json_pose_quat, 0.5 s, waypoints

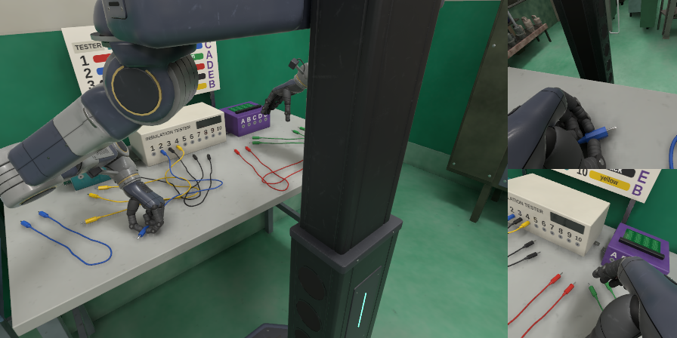R 444 -337 154, -4 40 -91, 100 9 0, 96, tips 15 -12 123, 21 106 124, 4 106 125, -13 107 122, -28 104 102. L 322 225 -4, -26 31 -91, 77 64 0, 1, tips 18 -34 106, 19 -57 107, 6 -44 73, -10 -40 65, -21 -39 59. Base. Camera -343 361 532, 69 -52 -50, -62 -79 -3
{"right": {"position": [0.444, -0.337, 0.154], "rotation": [0.153, -0.661, -0.722, -0.140], "gripper": 0.096, "thumb": [0.015, -0.012, 0.123], "index": [0.021, 0.106, 0.124], "middle": [0.004, 0.106, 0.125], "ring": [-0.013, 0.107, 0.122], "little": [-0.028, 0.104, 0.102]}, "left": {"position": [0.322, 0.225, -0.004], "rotation": [0.190, -0.413, -0.886, -0.088], "gripper": 0.001, "thumb": [0.018, -0.034, 0.106], "index": [0.019, -0.057, 0.107], "middle": [0.006, -0.044, 0.073], "ring": [-0.010, -0.040, 0.065], "little": [-0.021, -0.039, 0.059]}, "base": [0.000, 0.000, 0.000]}

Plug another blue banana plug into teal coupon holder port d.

{"left": {"position": [0.325, 0.224, 0.021], "rotation": [0.190, -0.390, -0.897, -0.085], "gripper": 0.000, "thumb": [0.020, -0.049, 0.098], "index": [0.021, -0.043, 0.099], "middle": [0.006, -0.044, 0.068], "ring": [-0.010, -0.040, 0.060], "little": [-0.020, -0.040, 0.055]}}
